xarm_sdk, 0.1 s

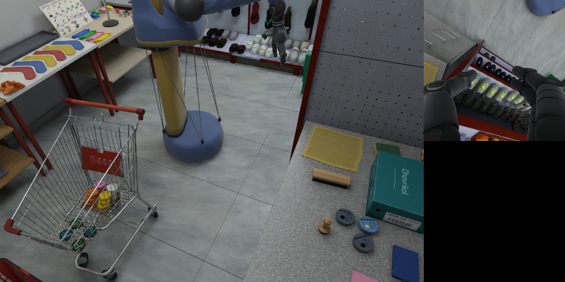R 662 -477 1142, 17 5 -98, -23 97 1, 72, tips 0 -48 177, 15 46 178, -15 47 178. Base. Camera 554 -1920 1893, -14 71 -69, 99 15 -5
arm.set_servo_cartesian([662.2, -476.6, 1142.1, 179.6, 10.0, -166.8])
arm.set_gripper_position(404)
arm.move_thumb(0.0, -48.1, 176.5)
arm.move_index(15.2, 46.5, 178.0)
arm.move_middle(-15.2, 47.0, 177.9)
base.move(0.0, 0.0, 0.0)

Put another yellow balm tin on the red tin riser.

arm.set_servo_cartesian([661.4, -476.6, 1142.8, 179.6, 10.1, -166.8])
arm.set_gripper_position(409)
arm.move_thumb(0.0, -48.6, 176.5)
arm.move_index(15.2, 46.8, 178.1)
arm.move_middle(-15.2, 47.3, 177.9)
base.move(-33.3, -21.2, -6.1)
